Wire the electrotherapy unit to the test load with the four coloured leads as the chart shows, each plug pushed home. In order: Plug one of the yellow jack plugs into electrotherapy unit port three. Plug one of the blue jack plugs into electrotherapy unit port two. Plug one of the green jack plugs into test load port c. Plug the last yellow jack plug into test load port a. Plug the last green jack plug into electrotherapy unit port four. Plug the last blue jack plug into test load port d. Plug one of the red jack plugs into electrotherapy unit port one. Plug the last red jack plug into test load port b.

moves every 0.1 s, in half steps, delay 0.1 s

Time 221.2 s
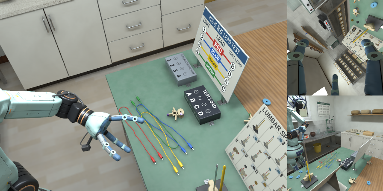C548 R464724399584530454535535587142t500418647i571541647m429541647e368652376

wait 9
R501500499501502499500t500501500i499500500m501500500
R508502497512510495500t500512500i490494500m510494500
R517504493524520492500
R524504492536530487500t500511499i491495499m509495499
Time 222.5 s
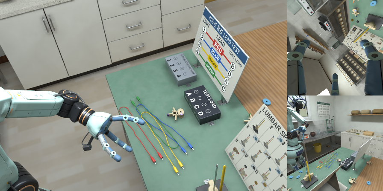C548 R466724398582531451541529587134t500425647i565538647m435538647e368652377

R531506490543536482500t500507499i491495499m509495499
R535508488548540479500t500506500i490495500m510495500
R535508488551544476500t500505500i490494500m510494500
R535508488551546476500t500506500i489494500m511494500
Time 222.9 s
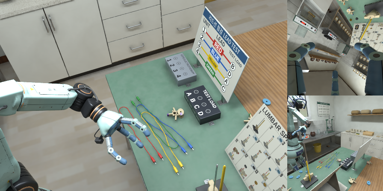C548 R472726396571538441566494575110t500435647i554531647m446531647e374652384

R536510487551544476500t500507500i490494500m510494500
R535510485550544475500t500508500i490494500m510494500
R533510487550544475500t500508500i490494497m510494497
R535510488550544475500t500508500i490494493m510494493
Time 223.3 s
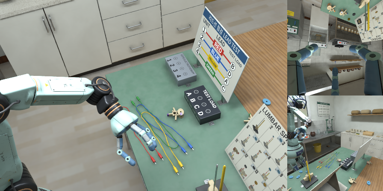C548 R479728393557551436581457539086t500443647i542524647m458524647e381654389

R535510488548544473500t500509500i490494490m510494490
R535510488548546473500t500509500i489494489m511494489
R535510488548544473500t500512494i490494492m510494492
R535510488548544473500t500512491i491494496m509495496
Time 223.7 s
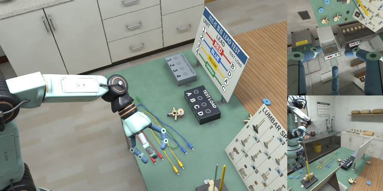C548 R488731391546566440574434484055t500456646i527516634m473516634e388656392

R535510488550546475500t500512488i492495499m508495499
R535510488550548475500t500512491
R535510488547546475500i496498500m504497500
R533510490547546475500t500507498
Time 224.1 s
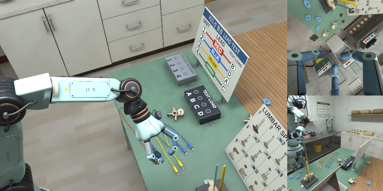C548 R494734389540577450550436442034t500470634i520511633m480511633e392657392

R532508491544544475500t500505499
R531508490540540479500t500505500
R526508492534534483500i499500499m501500499
R522506493527528484500t500504499i496498498m504498498
